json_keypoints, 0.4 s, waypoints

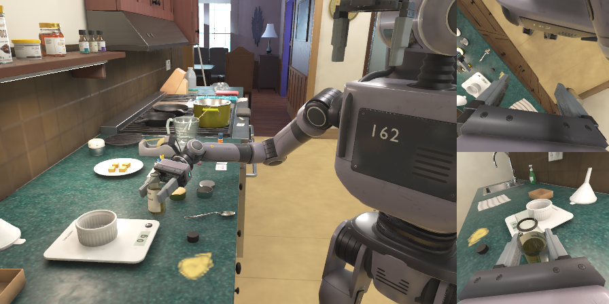R 458 -495 66, 90 33 -28, 35 -94 2, 49. L 275 -50 438, 0 0 -100, 0 100 0, 94. Camera 858 239 468, -64 -70 -33, -74 67 2
{"right": {"points": [349.5, -533.9, 100.6, 445.6, -462.2, 65.8, 469.6, -526.9, 67.2]}, "left": {"points": [274.7, -49.9, 557.8, 274.8, 6.9, 437.8, 274.9, -107.1, 437.9]}}

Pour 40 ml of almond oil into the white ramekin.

{"right": {"points": [349.2, -534.0, 99.9, 447.3, -467.1, 65.4, 467.8, -522.5, 67.0]}, "left": {"points": [274.8, -50.0, 557.7, 274.8, 6.8, 437.6, 275.0, -107.2, 437.8]}}
